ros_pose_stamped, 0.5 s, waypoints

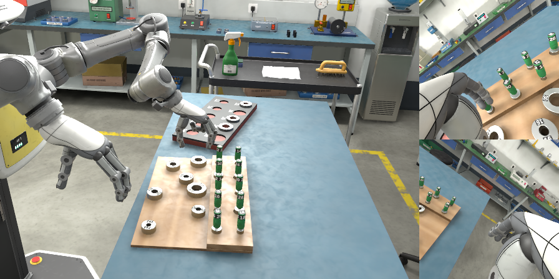R 495 -355 261, 0 0 -100, 100 0 0, 104, tips 9 -10 133, 25 112 135, 7 113 135, -11 113 131. L 604 137 106, 4 1 -100, -98 -19 -4, 66, tips 12 -10 134, 25 -91 135, 7 -92 135, -11 -44 71. Base. Camera 795 -954 694, -12 88 -46, 99 15 3
right_pose: {position: {x: 0.4946, y: -0.3552, z: 0.2614}, orientation: {x: -0.707, y: -0.707, z: 0.001, w: 0.001}}
right_gripper: {position: 0.1037}
right_thumb: {thumb_x: 0.0088, thumb_y: -0.0100, thumb_z: 0.1331}
right_index: {index_x: 0.0249, index_y: 0.1123, index_z: 0.1349}
right_middle: {middle_x: 0.0065, middle_y: 0.1127, middle_z: 0.1353}
right_ring: {ring_x: -0.0114, ring_y: 0.1131, ring_z: 0.1313}
left_pose: {position: {x: 0.6039, y: 0.1370, z: 0.1059}, orientation: {x: -0.770, y: 0.638, z: -0.012, w: 0.017}}
left_gripper: {position: 0.0656}
left_thumb: {thumb_x: 0.0119, thumb_y: -0.0098, thumb_z: 0.1339}
left_index: {index_x: 0.0254, index_y: -0.0913, index_z: 0.1353}
left_middle: {middle_x: 0.0071, middle_y: -0.0919, middle_z: 0.1351}
left_ring: {ring_x: -0.0107, ring_y: -0.0435, ring_z: 0.0710}
base: {forward: 0.0000, left: 0.0000, turn_left: 0.000}

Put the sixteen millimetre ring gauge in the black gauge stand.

right_pose: {position: {x: 0.4946, y: -0.3552, z: 0.2614}, orientation: {x: -0.707, y: -0.707, z: 0.000, w: 0.001}}
left_pose: {position: {x: 0.5881, y: 0.0679, z: 0.0659}, orientation: {x: -0.749, y: 0.663, z: -0.011, w: 0.015}}
left_thumb: {thumb_x: 0.0119, thumb_y: -0.0101, thumb_z: 0.1338}
left_middle: {middle_x: 0.0072, middle_y: -0.0920, middle_z: 0.1351}
left_ring: {ring_x: -0.0107, ring_y: -0.0437, ring_z: 0.0711}
base: {forward: 0.0000, left: 0.0001, turn_left: 0.000}
